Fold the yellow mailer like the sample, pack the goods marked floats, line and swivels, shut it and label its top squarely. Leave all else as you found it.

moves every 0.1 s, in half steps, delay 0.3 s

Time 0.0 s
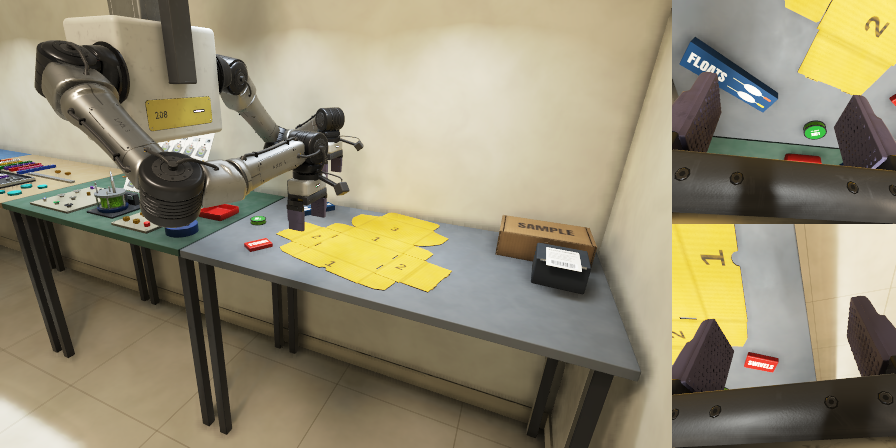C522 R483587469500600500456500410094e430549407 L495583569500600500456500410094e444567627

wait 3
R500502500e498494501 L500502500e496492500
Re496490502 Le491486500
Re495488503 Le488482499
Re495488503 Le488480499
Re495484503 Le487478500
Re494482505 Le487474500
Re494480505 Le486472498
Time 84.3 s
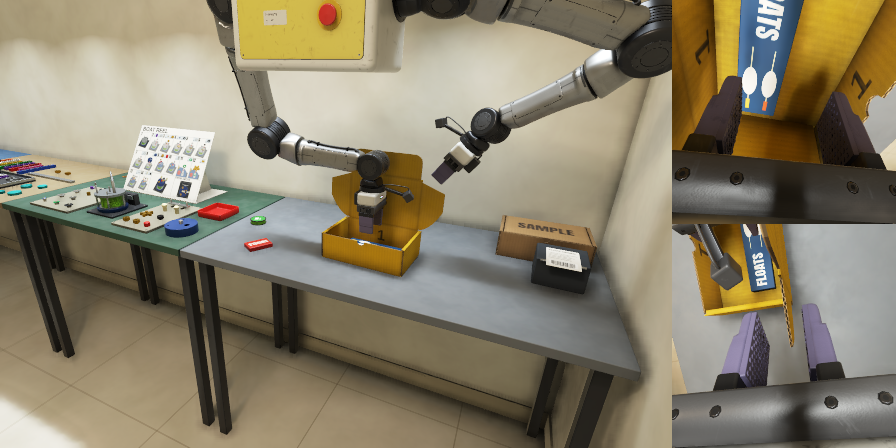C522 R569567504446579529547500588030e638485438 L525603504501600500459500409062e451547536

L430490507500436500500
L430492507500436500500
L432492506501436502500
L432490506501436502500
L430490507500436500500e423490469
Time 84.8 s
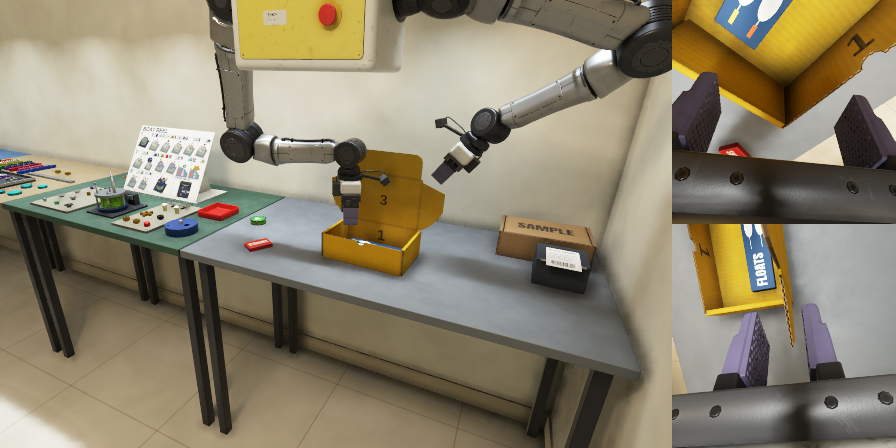C522 R569567504446579529547500588030e638485438 L508597506501600500510500400094e432549531

R500500500 L430494507500436500500e423486470
L431498509500438500500e427482464
L432504506500438500500e427478460
L432512506501436502500e432476460
L432518506501436502500
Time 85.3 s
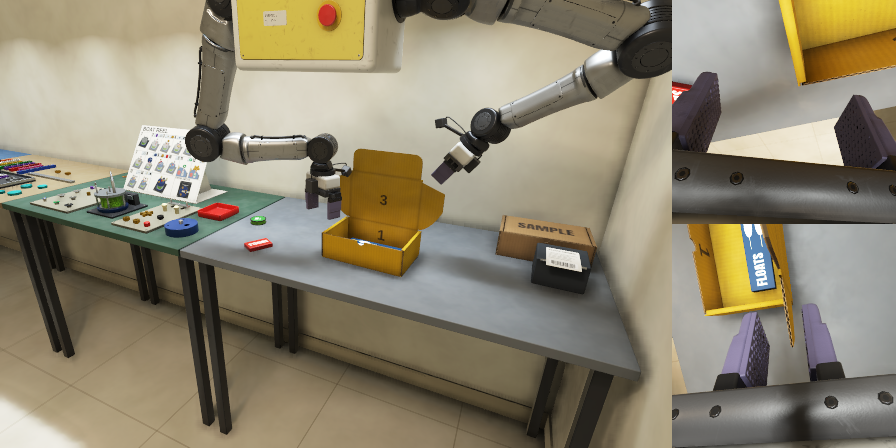C522 R569567504446579529547500588030e638485438 L489595508500600500565500424094e411547522

L433522508502436499500
L432524506502436499500
L430524507500438500500
L433524508500438500500
L433524508500436500500e454464469
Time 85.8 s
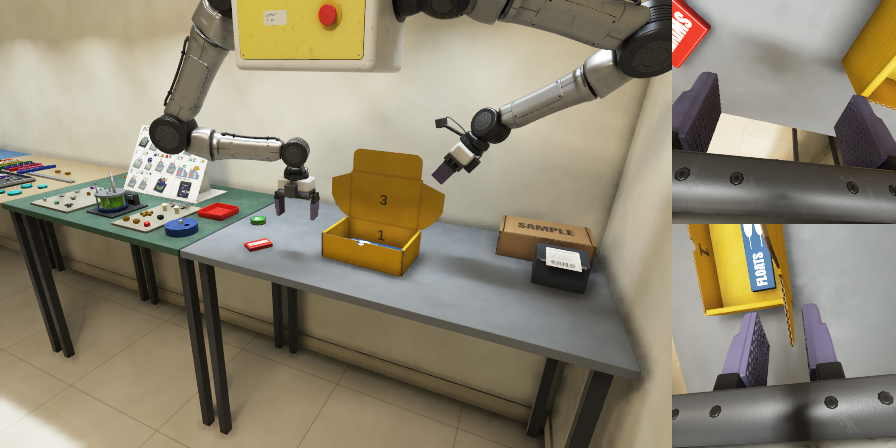C522 R569567504446579529547500588030e638485438 L471599510500600500597500475094e392540511

L432522506501438502500e457464472
L436520506501442502500
L445518506500448500500
L461514503500462500500
L477508502502478499500
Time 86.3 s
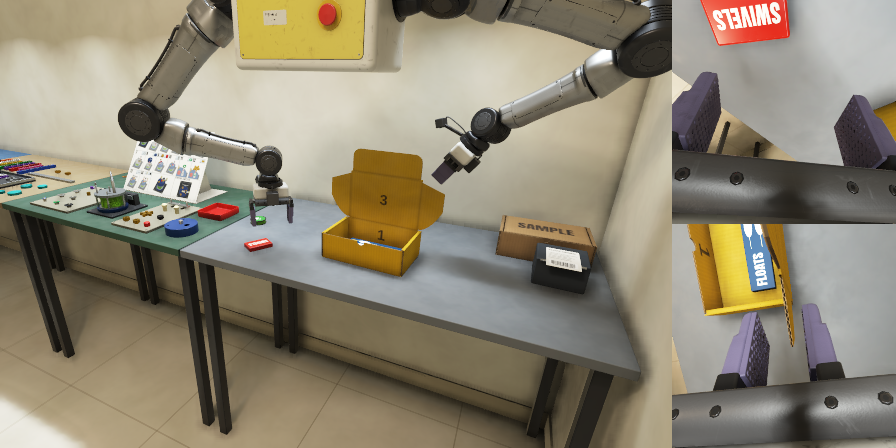C522 R569567504446579529547500588030e638485438 L452605512500600500594500534094e378530502

L489504501502490499500
hold
hold
hold
L496514506
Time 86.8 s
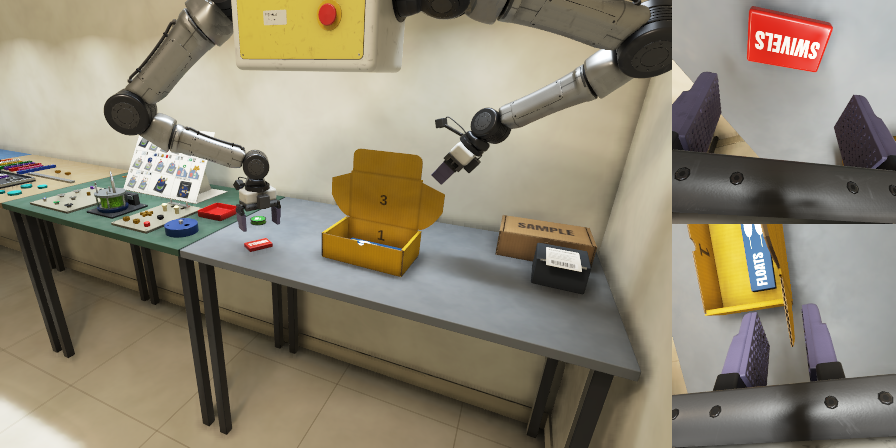C522 R569567504446579529547500588030e638485438 L445608513500600501583500556094e373526496

L491530513
L489544519498502501500
L487554520
L492554515e516518510
L497548504e518518505
L500534500
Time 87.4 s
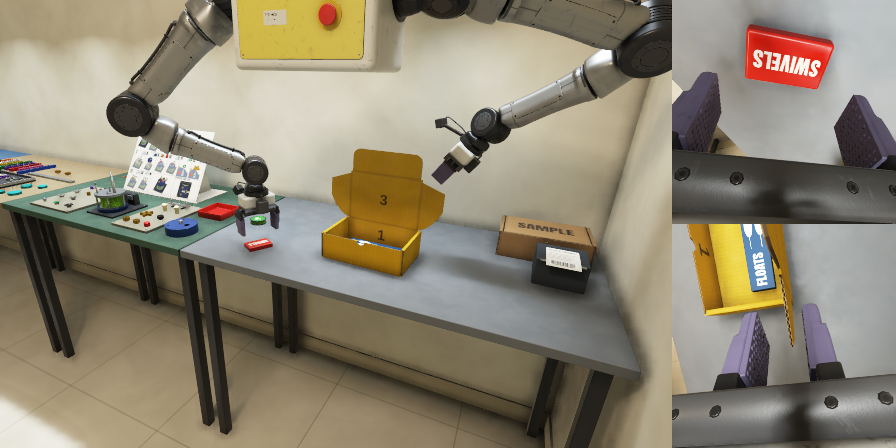C522 R569567504446579529547500588030e638485438 L443614515500600500583500556094e374527497

L500524500
hold
L500504500
hold
L500500500500500500479
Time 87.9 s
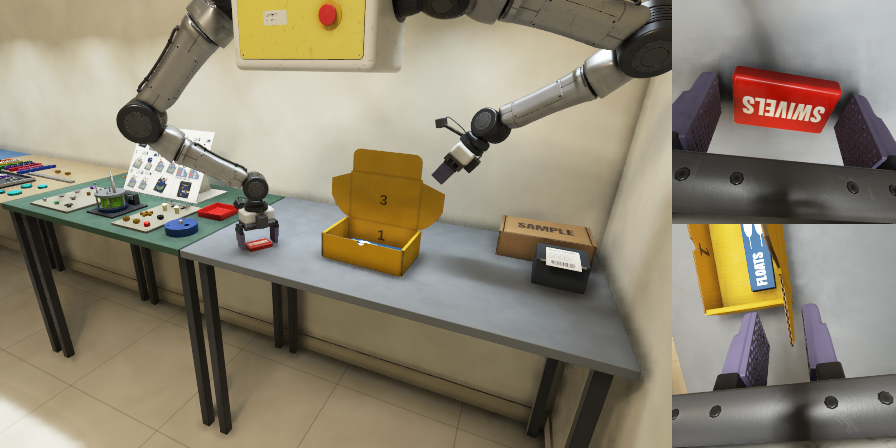C522 R569567504446579529547500588030e638485438 L442625517500600500583500555094e379531498

hold
hold
hold
hold
hold
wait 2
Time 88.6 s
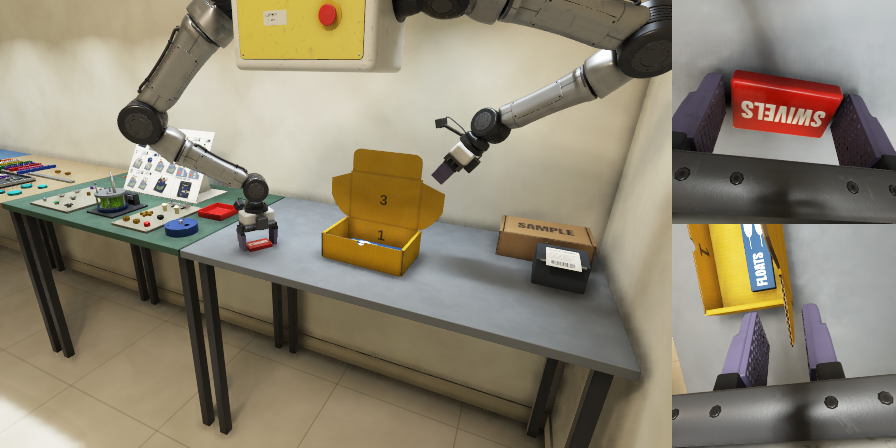C522 R569567504446579529547500588030e638485438 L442626517500600500583500555082e379531498

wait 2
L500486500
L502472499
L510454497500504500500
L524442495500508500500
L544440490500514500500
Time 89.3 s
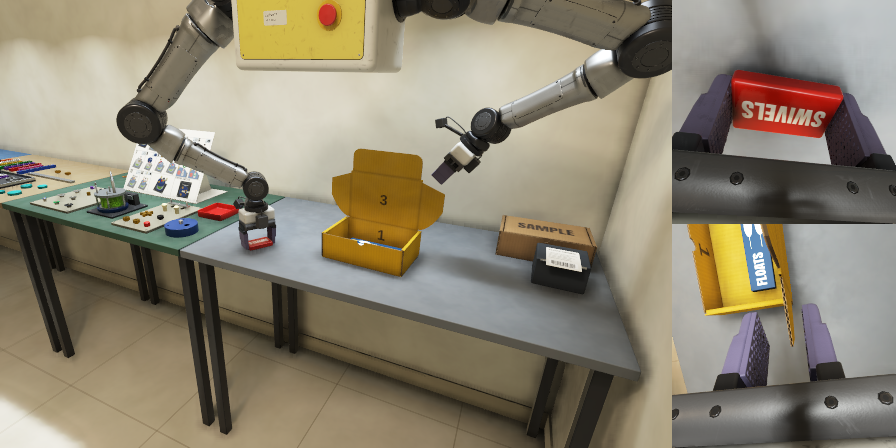C522 R569567504446579529547500588030e638485438 L442624517500600500583500555075e378531498

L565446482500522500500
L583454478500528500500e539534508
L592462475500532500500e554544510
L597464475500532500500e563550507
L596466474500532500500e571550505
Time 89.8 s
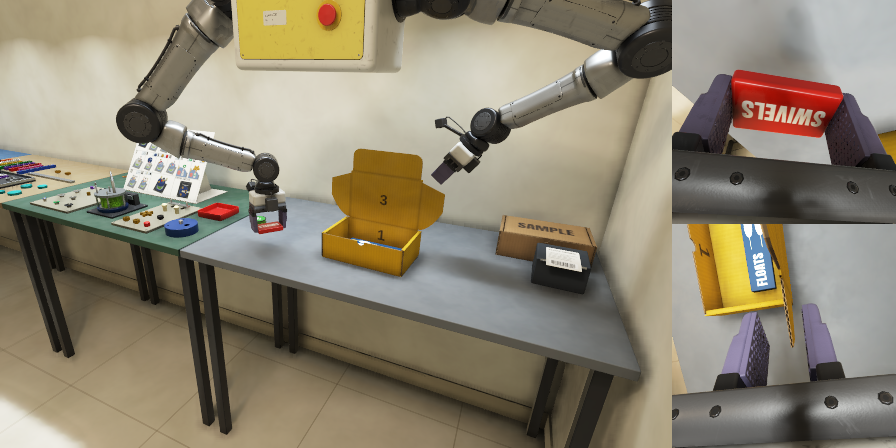C522 R569567504446579529547500588030e638485438 L453609514500600500590500544075e378531498

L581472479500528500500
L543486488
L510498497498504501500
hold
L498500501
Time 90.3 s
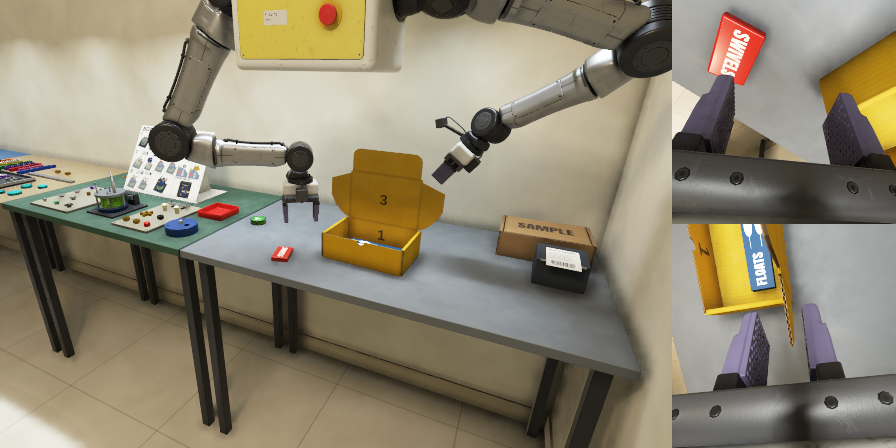C522 R570567504446579529547499588030e638485438 L477600508500600500598500517073e395543500

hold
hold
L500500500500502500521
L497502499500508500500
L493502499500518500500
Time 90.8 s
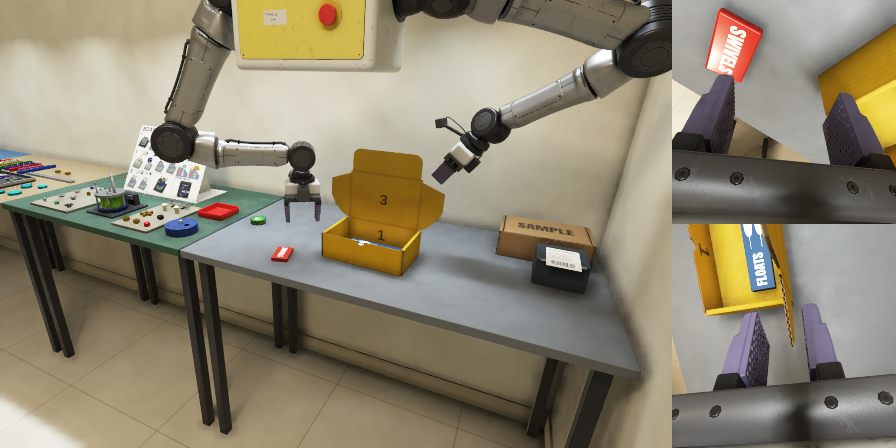C522 R569567504446579529547500588030e638485438 L477600507499600500599501517073e396544500

L486504498500534500500
L482508495500550500500
L479510493500560500500
L477510493500566500500
L475508494500568500500e483480553
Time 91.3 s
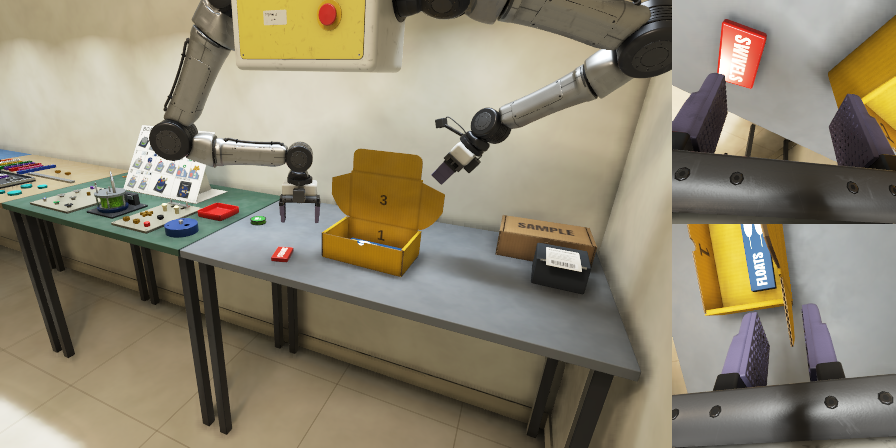C522 R569567504446579529547500588030e638485438 L475601507499600500600501497089e395543503

L475508494497568499500
L475510494498570501500
L474510492500568500500
L476510492500568500500
L477510493498568501500
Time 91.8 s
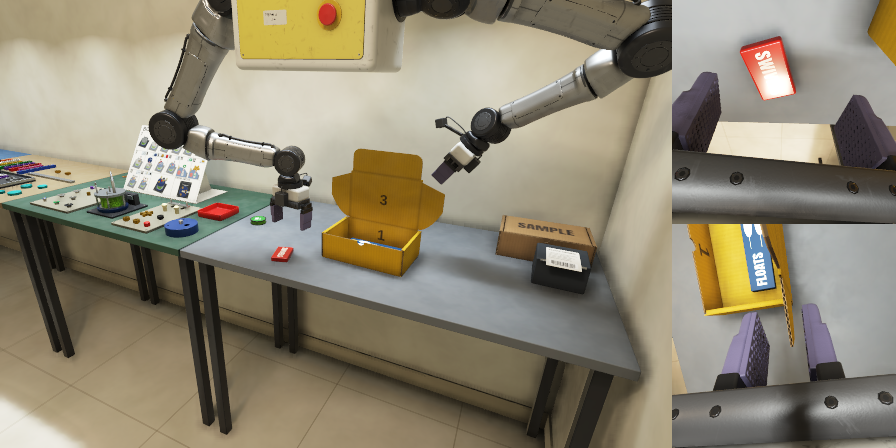C522 R569567504446579529547499588030e638485438 L468604505500600500579500439094e390538516

L477510493497568499500
L474508492499568498500
L477508493500564500500e498484532
L480508494500554500500e501488530
L488506497500540500500
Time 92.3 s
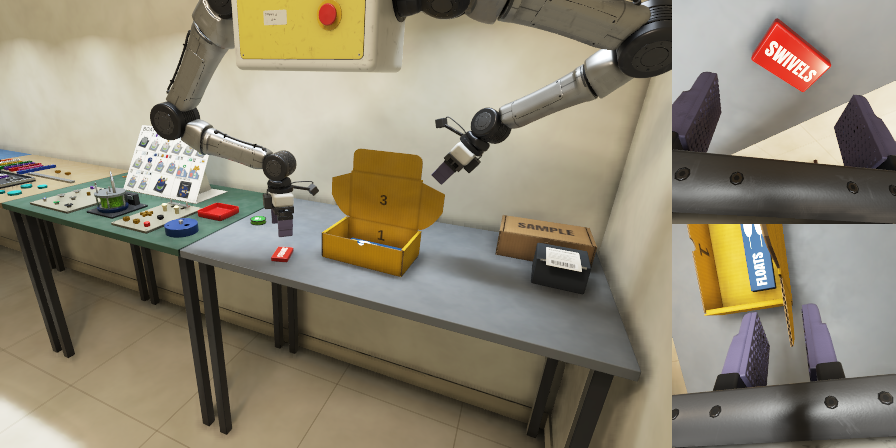C522 R569567504446579529547500588030e638485438 L461606503500600500525500403094e388533525

L492504497500526500500
L495502498
L498500501500502500500
hold
hold
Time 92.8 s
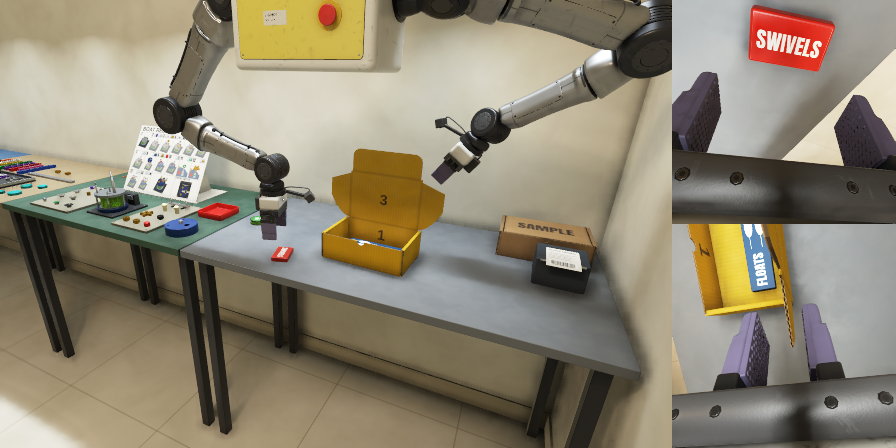C522 R569567504446579529547500588030e638485438 L457608502500600500486500401094e388530531

L508514498
L516528497500502500500
L525544497
L526554499500502500500
L517552498
L506546499
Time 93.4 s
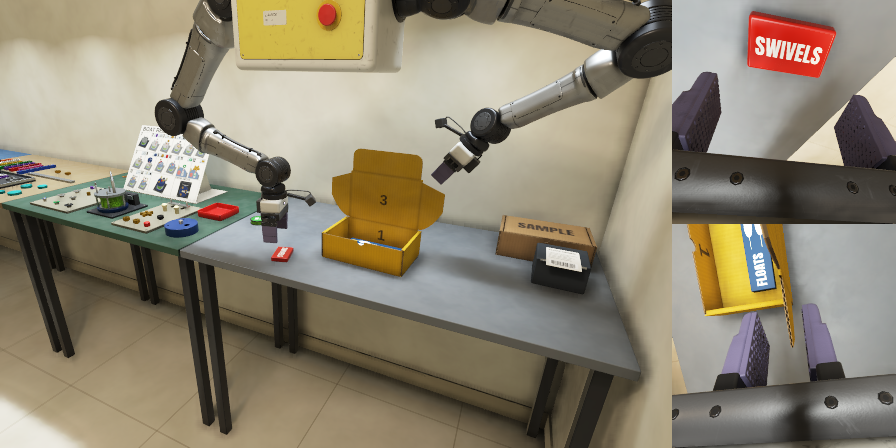C522 R569567504446579529547500588030e638485438 L459611502500600500485500401094e389532531

L500536500
L500526500
L500514500
hold
hold
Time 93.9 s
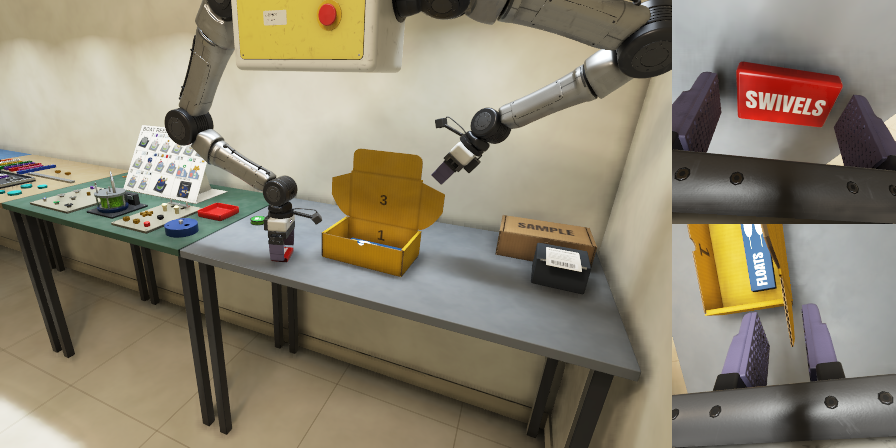C522 R569567504446579529547500588030e638485438 L463624502500600500484500401094e396538528

L500498500500502500479
hold
L500500500
hold
hold
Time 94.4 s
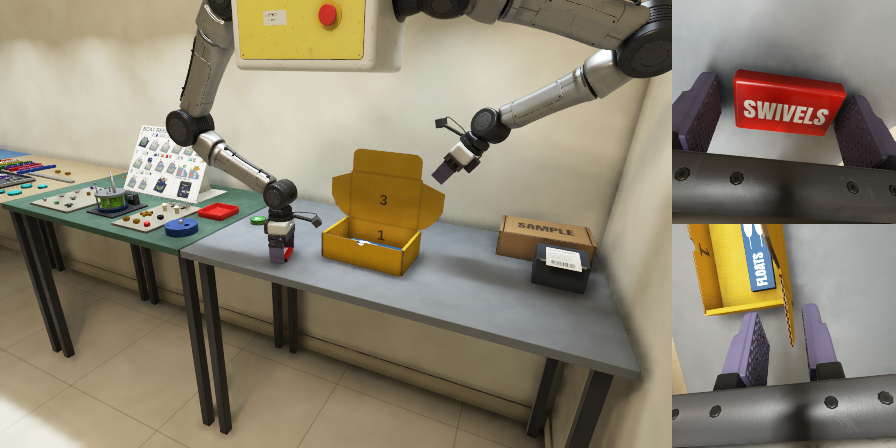C522 R569567504446579529547500588030e638485438 L463626502500600500484500401094e397538528

hold
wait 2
L500486500
L502470499500498500500
L509452496500492500500
L522436490500486500500
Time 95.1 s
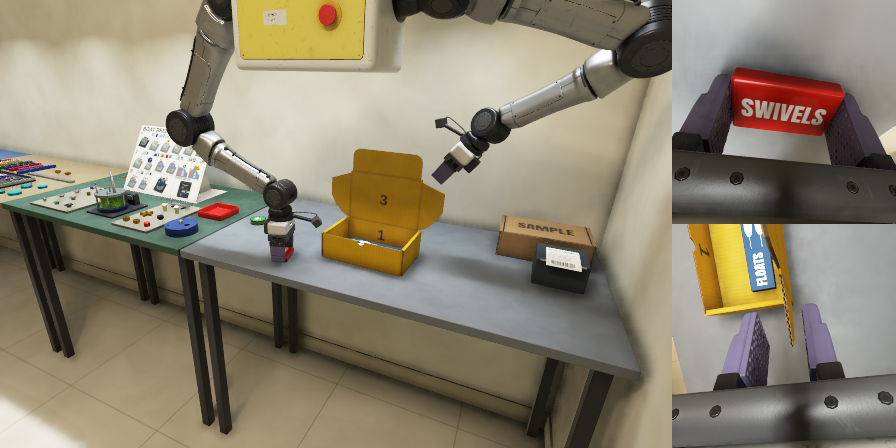C522 R569567504446579529547500588030e638485438 L462626502500600500483500401075e397538528

L544432481500476500500e514510491
L562436472500464500500e532526478
L577446467500456500500
L585452464500450500500
L589456464500448500500
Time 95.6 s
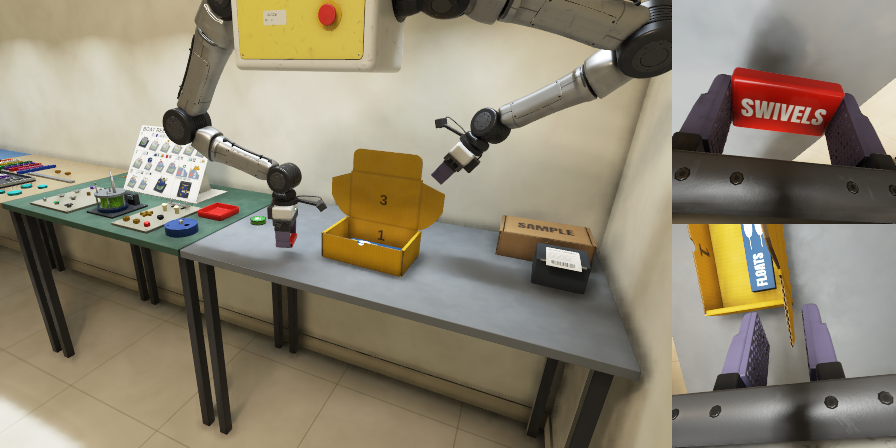C522 R569567504446579529547500588030e638485438 L467612499500600500494500400075e396538527

L593462471500450500500
L596474483500450500500
L601486493500450500500e589532450
L604498503500452500500e595526458
L605506509500454500500e596518460
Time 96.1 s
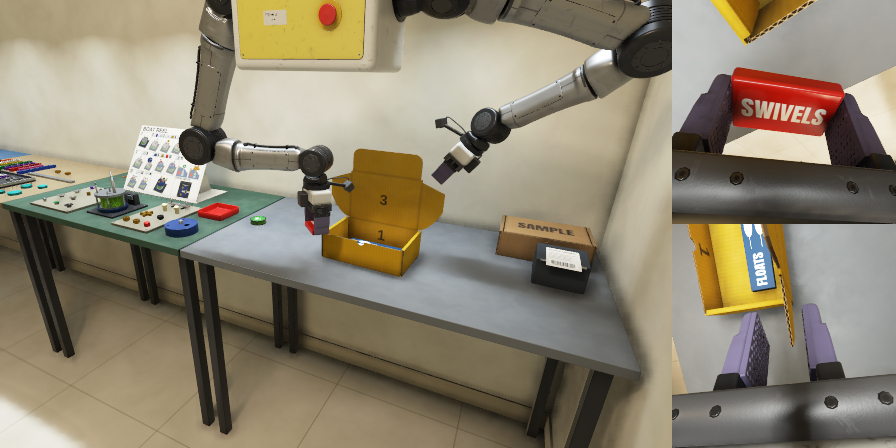C522 R569567504446579529547500588030e638485438 L490599490500600500539500408075e411549513

L604510512500454500500e596512460
L598514510500456500500e592506465
L578522509502464499500
L557530508502474499500
L531532505499486498500
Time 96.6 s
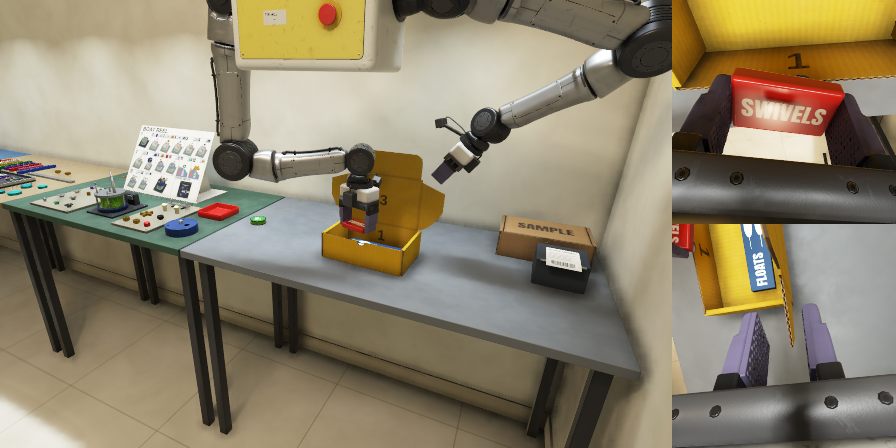C522 R569567504446579529547500588030e638485438 L518599491500600500576500435075e437556500

L512526503499494498500
hold
hold
L500500500
hold
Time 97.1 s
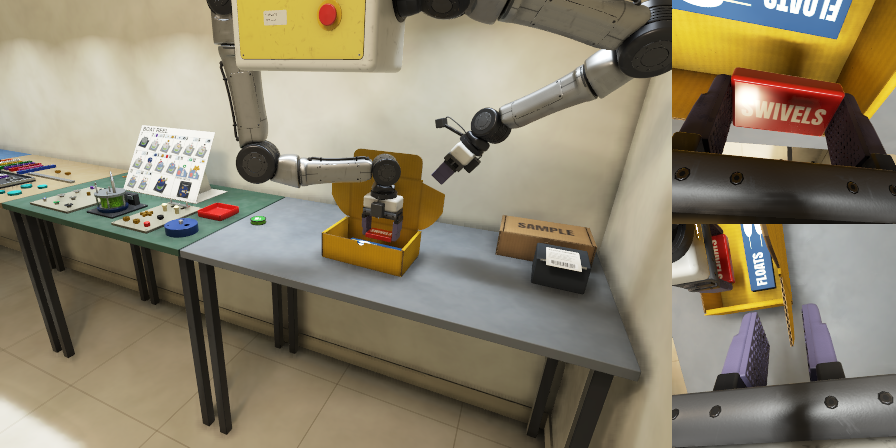C522 R569567504446579529547500588030e638485438 L532606492500600499588500453075e450555495

L500502500
L500516500
L498532501
L498552501
L498566501502500499500
L501562502
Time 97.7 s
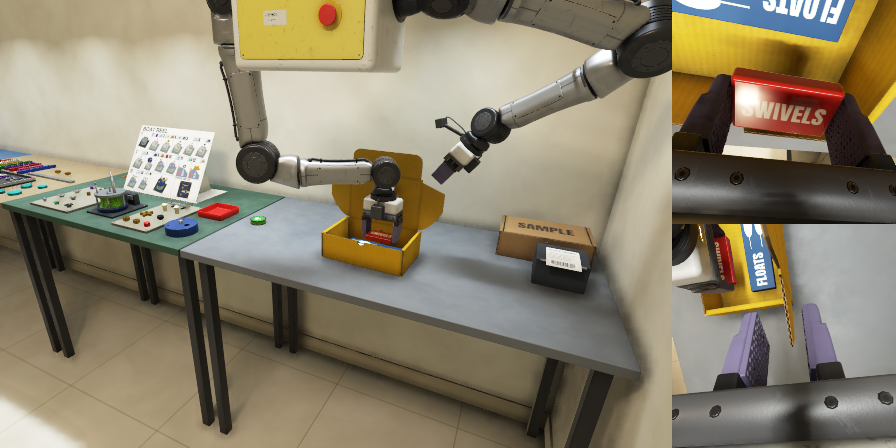C522 R569567504446579529547500588030e638485438 L532608492500600499588500453075e450555495

L500548500
L500530500
L500518500500500500512
hold
hold
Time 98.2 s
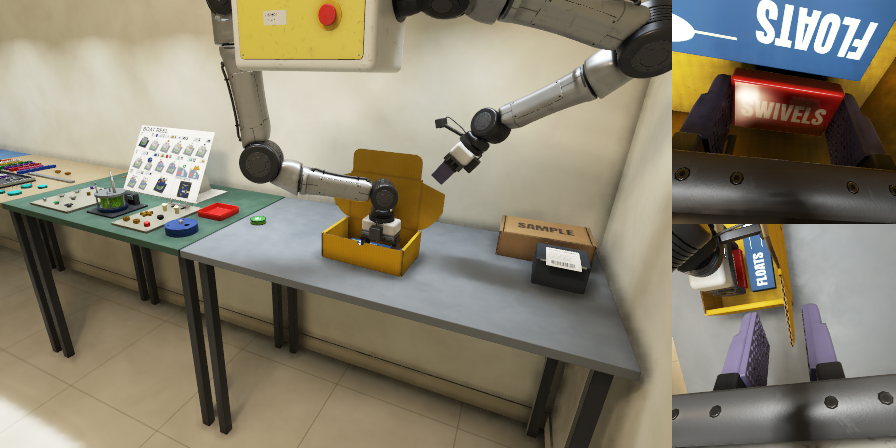C522 R569567504446579529547500588030e638485438 L532623492500600500588500453075e453555495

hold
hold
hold
hold
L500488500
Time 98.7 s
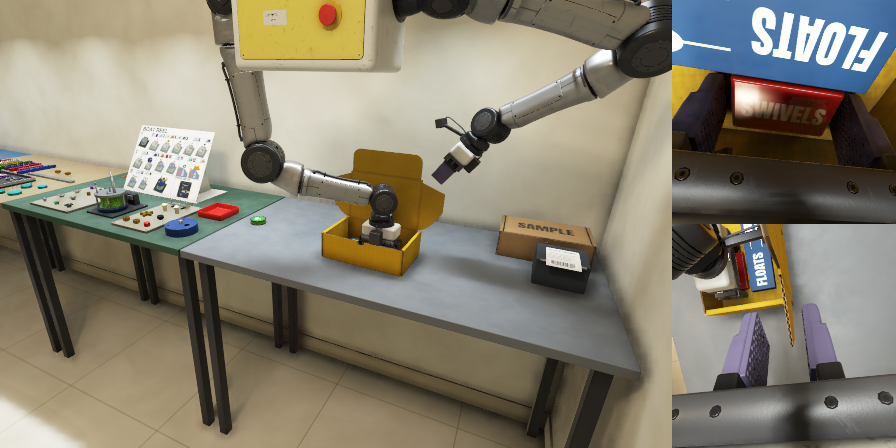C522 R569567504446579529547500588030e638485438 L532625492500600500588500453087e453555494

L500472500e493500508
L500448500
L499428503
L493420503
L483422511501502502493
L463440525501504502500
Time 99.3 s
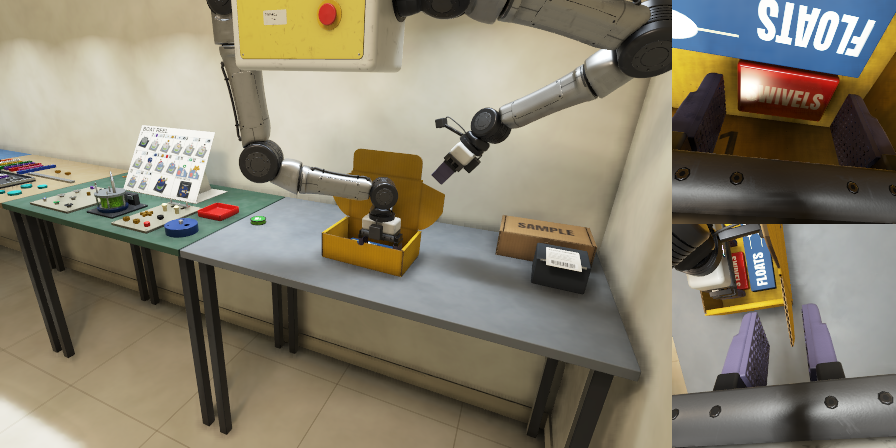C522 R569567504446579529547500588030e638485438 L532619492500600500588500453087e452555495

L445464538500506500500
L427488551500506500500e428500539
L417502558500508500500e420494545
L414508561500508500500e416488543
L413508560500508500500e415482541
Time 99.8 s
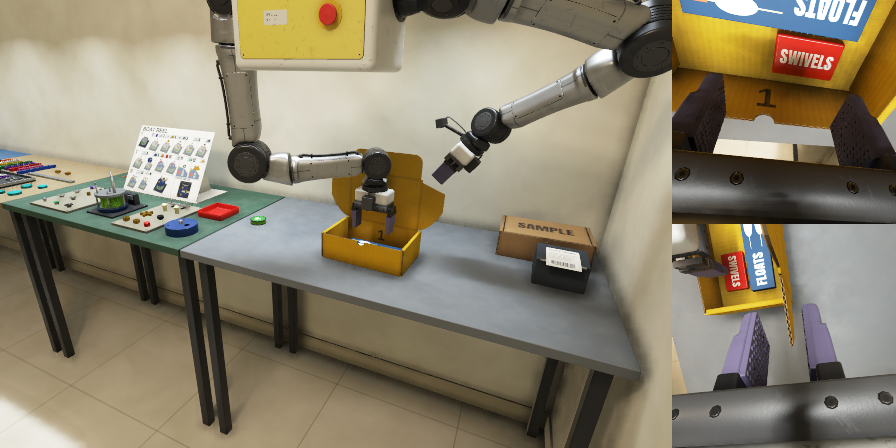C522 R569567504446579529547500588030e638485438 L525601497500600500587500450083e442556498

L413508560501508502500e415478541
L413506560501508502500e419474539
L413506560500508500500e419468539
L413506560500508500500
L413508560500508500500
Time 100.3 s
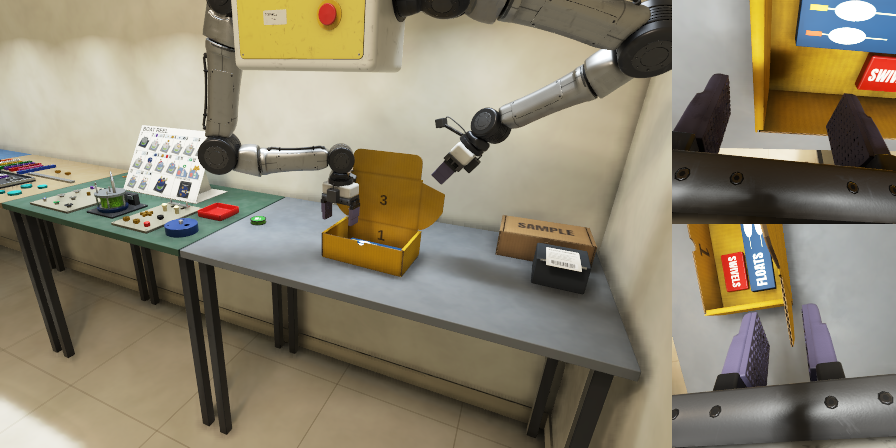C522 R569567504446579529547500588030e638485438 L501602514500600501583500444080e420552510

L413508560500508500500
L413506560500508500500
L413506560500508500500
L413506560500508500500
L413508560501508502500
